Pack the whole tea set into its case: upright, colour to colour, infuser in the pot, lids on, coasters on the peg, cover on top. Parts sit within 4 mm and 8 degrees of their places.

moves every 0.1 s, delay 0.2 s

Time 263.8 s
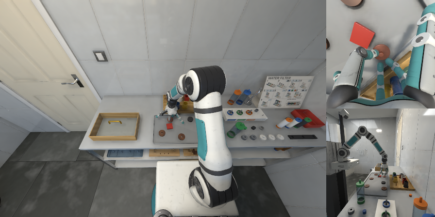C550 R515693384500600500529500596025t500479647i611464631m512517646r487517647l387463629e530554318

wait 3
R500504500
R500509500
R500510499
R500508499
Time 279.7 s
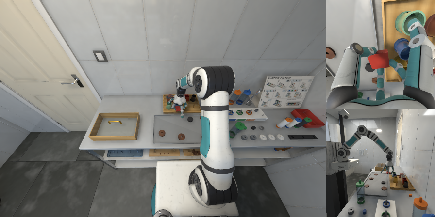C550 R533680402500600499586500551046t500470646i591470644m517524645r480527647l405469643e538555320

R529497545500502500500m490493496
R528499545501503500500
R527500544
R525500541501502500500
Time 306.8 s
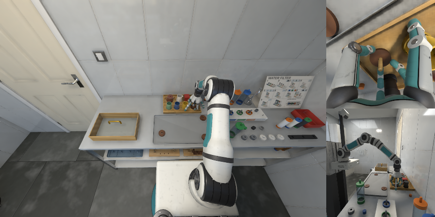C550 R573699419500600500484500599052t500466646i592470644m520528646r479528646l411471645e558579336

Rt500495500m503504500r498503500
Rt500496500
Rm501502500
hold
hold
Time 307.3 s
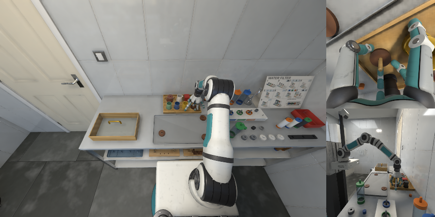C550 R573699419500600500484500599061t500461646i592470644m522531646r477531646l409470644e558579336

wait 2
R500497499t500499500i506498497m501501500r499501500l494498496
R500487499i513496492l487496492
R498475497i515495490m502501500r499502500l487496492
R492464491t500499500i512496491l488496492
R484460484i509497492l490497492
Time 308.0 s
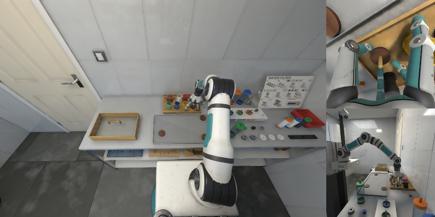C550 R573696419500600500484500599063t500460646i600468639m523532646r476532646l401468640e557577335

R473470475i506498495l492497493
R464485467l494498495
R461495463i502499498
R460498462
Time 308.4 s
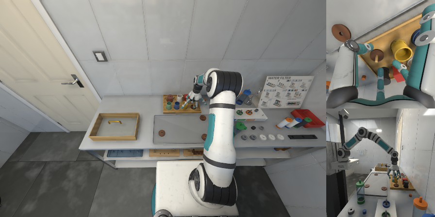C550 R564682411500600500484500599065t500459646i612464630m524533646r476533646l390464631e553564328

R460499462499501501500
R460500462i503499497
R460501462i504499496
R460502463i504499496
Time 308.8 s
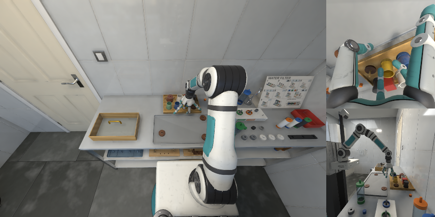C550 R546682395500600500485500599065t500459646i609464632m524533646r476533646l387463629e545554319

R460503463
R461504462500501500500
R461505462
R461506463
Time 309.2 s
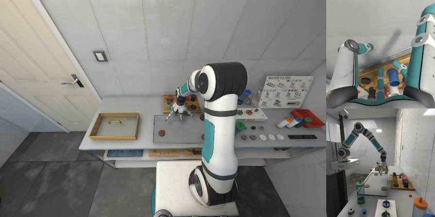C550 R528683379500600500485500599065t500459646i610464632m524533646r476533646l387463629e538547311

R461508463
R462510464
R464514465
R468517469
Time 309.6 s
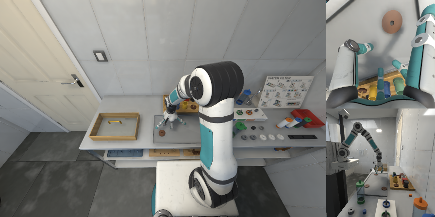C550 R510687364501600500486500599065t500459646i610464632m524533646r476533646l387463629e530544304

R477516478
R487513487
R495509494
R499505497
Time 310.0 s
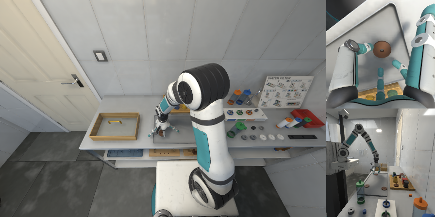C550 R498694353501600500486500599065t500459646i610464632m524533646r476533646l387463629e523545303

R501502498
R501500499
hold
hold
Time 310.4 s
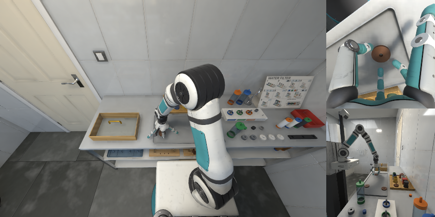C550 R497696352500600500485500599065t500459646i610464632m524533646r476533646l387463629e521546304

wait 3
R500505500
R500510500
R500510499
R501507499
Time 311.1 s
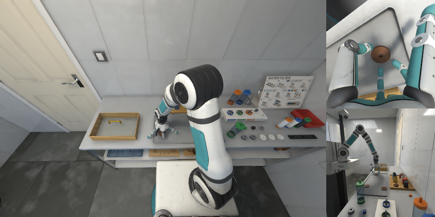C550 R496698352500600500485500599065t500459646i610464632m524533646r476533646l387463629e520547305

R501505499
R501503499
R501501499
Rm500501501r500500501
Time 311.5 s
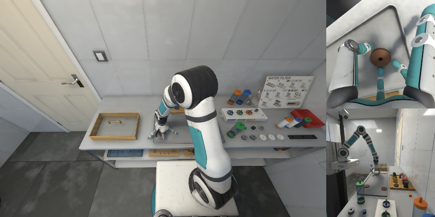C550 R496701352500600500485500599065t500459646i610464632m524533646r476533646l387463629e519549308

Rt500503501i503499497m499499501r501498501
Rt500506501m496496501r504495501
Rt500509500m494493500r505493500
Rt500506500m497496500r504496500
Rt500505500m497495500r504495500
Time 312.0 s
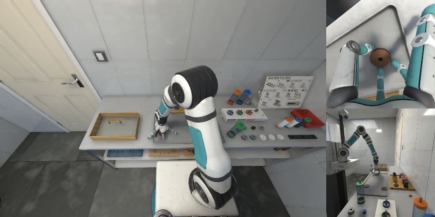C550 R496701352500600500485500599060t500463647i610464631m523531647r477531647l387463629e519549308

Rt500503499i502499498m499499499r501498499
Rt500506497i500500499m497496498r503496498l502501502
Rt500509496i497501503m496494497r504494497l505502505
Ri494502505l507502506
Ri494502505m496494498r505494498l507502506
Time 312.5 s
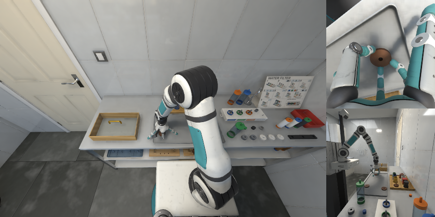C550 R496701352500600500485500599051t500467646i610465632m520527646r480528646l388464630e519549308

Ri494502504l506502505
Ri495502504l506502505
R502494499
R503484501i495502503l504501503
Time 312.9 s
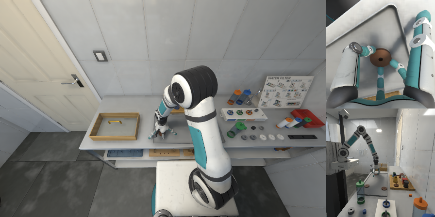C550 R496701352500600500485500599050t500468646i602467638m520527646r480527646l395466636e519549308

R510476508i498500501
R521473518
R530475526i497501501
R535480530
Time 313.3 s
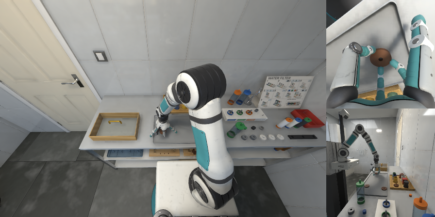C550 R499694355500600500485500599050t500468646i598468641m520527646r480527646l400467640e522546305

R538484532i496501502m495494498
R539487533i495502503
R539490534i494502503
R539492534
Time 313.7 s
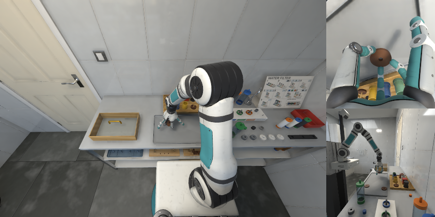C550 R515686368500600500485500599050t500468646i595469642m520527646r480527646l400467640e530544305

R539493534
R539494533500499500500
R539495534
R539496534
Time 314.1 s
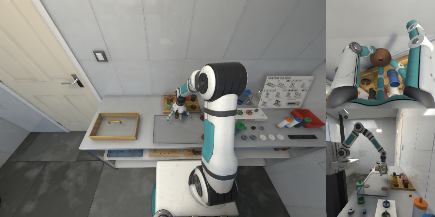C550 R531683383500600500485500599050t500468646i589471645m519527646r480527646l400467640e538547311

R539497534
R540498533
R540499533
R539500534501499499500
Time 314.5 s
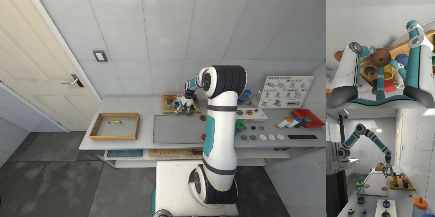C550 R548682398499600499484501599050t500468646i589471645m519527646r480527646l400467640e545553318

R538500533r504493497
R536499531
R529500525
R519502516
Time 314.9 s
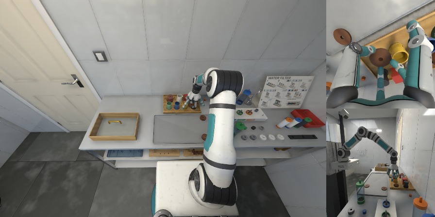C550 R566682412500600499484501599050t500467646i589471645m519527646r480527646l400467640e552563326

R510503508
R505503503
R502503500
hold
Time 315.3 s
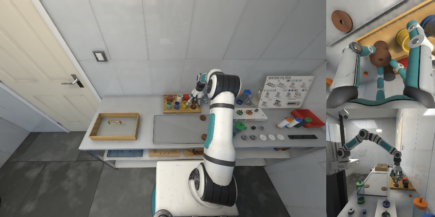C550 R573683419500600500484500599050t500467646i589471645m519527646r480527646l400467640e556570331

hold
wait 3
R499498499
hold
R500499499
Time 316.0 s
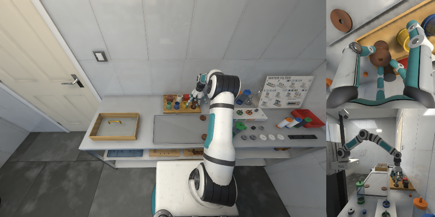C550 R573684419500600500484500599050t500467646i589471645m519527646r480527646l400467640e557570332

hold
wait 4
R500504499
R501510500
R501511500
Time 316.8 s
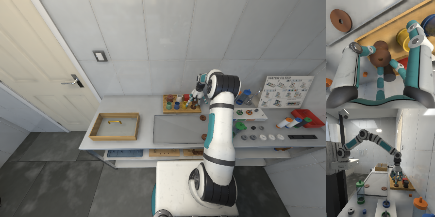C550 R573684419500600500484500599050t500467646i589471645m519527646r480527646l400467640e557570332

R501510499m497493497r505494498
R500512498
R500515499
R500517499
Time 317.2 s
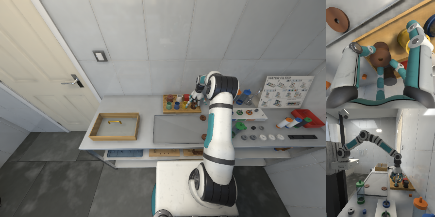C550 R573688419500600500484500599050t500467646i589471645m519527646r480527646l400467640e557573333

R500516499
R500510499
R500504499
hold
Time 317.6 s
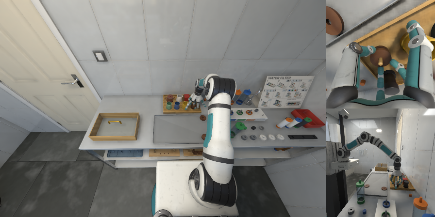C550 R573696419500600500484500599050t500467646i589471645m520526646r481527646l400467640e557577335

Rm495494497r504494497
R501499499
hold
hold
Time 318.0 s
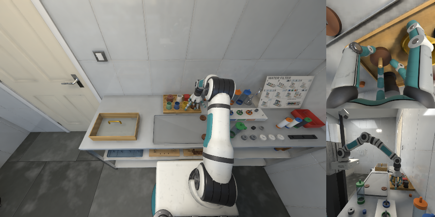C550 R573697419500600500484500599050t500467646i589471645m520526646r481527646l400467640e557577336

hold
Rt500504499m498497499r502497499
Rt500499500m500499500r500500501
Rm500501500r500501500
Rm501501500r500501500
Rt500500499r499501500
Rt500499500m501501500r499501500
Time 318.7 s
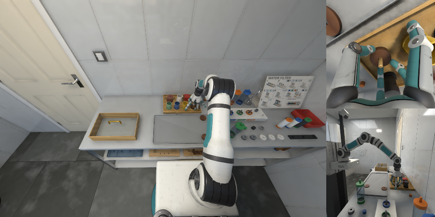C550 R573697419500600500484500599052t500465647i589471645m520527646r480528647l400467640e557577336

Rt500495500m502503500r497503500
hold
Ri509497495m502503500l495499496
Ri515495491l494498496
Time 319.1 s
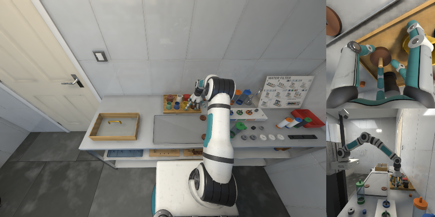C550 R573697419500600500484500599057t500463646i589471645m521529646r478530647l400467640e557577336

Rt500499500i516495490r500501500l495499496
Ri515495490m501501500r500501500l491497492
Ri510497492l491497492
Ri507498494
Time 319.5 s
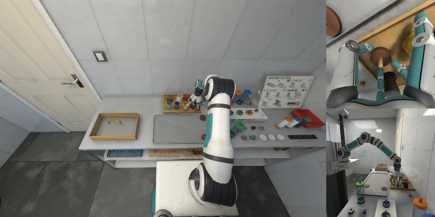C550 R573697419500600500484500599062t500460646i603467637m523532646r477532647l396466637e557577336

R500493498t500499500m501501500r499501500
R500483497i503499498
R502476489500497500500
R504476475500493500500
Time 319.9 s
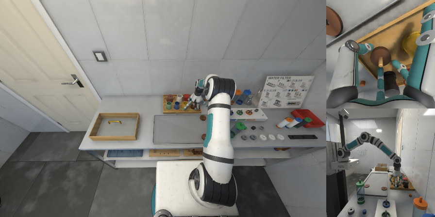C550 R573695418500600500484500599064t500460647i611464630m524532646r477532647l388464630e557577335

R506483461500491501500
R506492452500489501500
R507498448500487500500
R508500448499487500500
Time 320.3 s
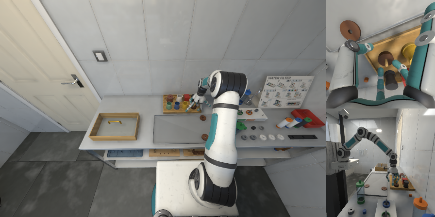C550 R574687406500600500473500596065t500459647i613464629m524533646r476533647l388463630e557565328

R507500448499487500500
R507501447500487500500
R507502447500487500500
R507503448499487500500
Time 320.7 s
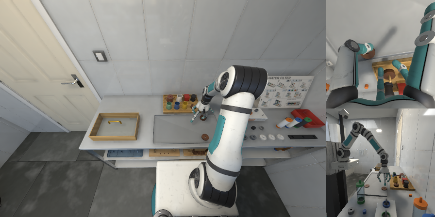C550 R577687384500600500455500589065t500459647i613464629m524533646r476533647l388463630e558553316

R507504448499487500500
R508506448499488500500
R507508450500488500500
R506510454500489500500
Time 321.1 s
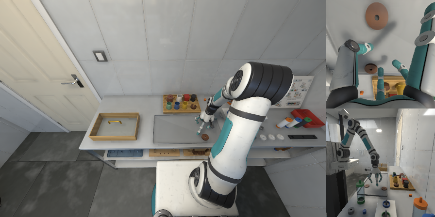C550 R580689361499600500438499578065t500459647i613464629m524533646r476533647l388463630e559545305

R505511463499491499500
R503510476499494499500
R502508487500497500500
R501506493
